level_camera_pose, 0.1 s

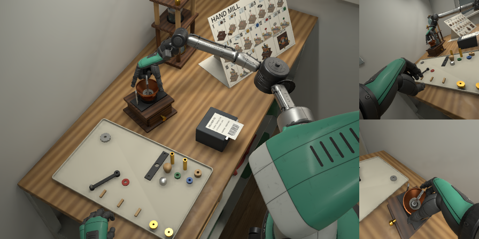R -125 1012 971, -8 94 -33, -97 0 22, 65, tips 15 -8 124, 15 100 126, 7 44 66, -10 41 58, -22 41 53. L -201 1035 453, 13 83 54, 20 51 -84, 16, tips 15 -32 124, 21 -62 125, 4 -62 125, -13 -63 122, -28 -65 109. Base. Camera 2004, -1 78 63, 100 1 0
R469753493492594467403500522065t500500500i500500500m500500500r500500500l500500500 L450759363513583554520551416016t500500500i500500500m500500500r500500500l500500500 B500500500

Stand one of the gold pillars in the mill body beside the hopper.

R469753493492594467403500522063t500501500i500501499m500500505r500500504l500499504 Lm500499500r500499500l500501500
